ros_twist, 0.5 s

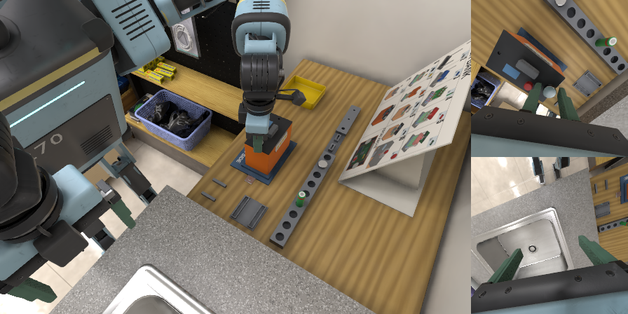R 461 -101 328, 0 0 -100, 0 100 0, 110. L 415 311 125, -1 0 -100, 54 -84 0, 33. Base. Camera 701 -58 692, -42 42 -80, 76 65 -6

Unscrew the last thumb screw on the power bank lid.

right_twist: {linear: {x: 0.000, y: 0.000, z: 0.000}, angular: {x: 0.00, y: 0.00, z: 0.00}}
right_gripper: {position: 0.110}
left_twist: {linear: {x: -0.001, y: 0.001, z: 0.000}, angular: {x: -0.02, y: -0.01, z: -1.59}}
left_gripper: {position: 0.012}
cmd_vel: {linear: {x: 0.000, y: 0.000}, angular: {z: 0.000}}
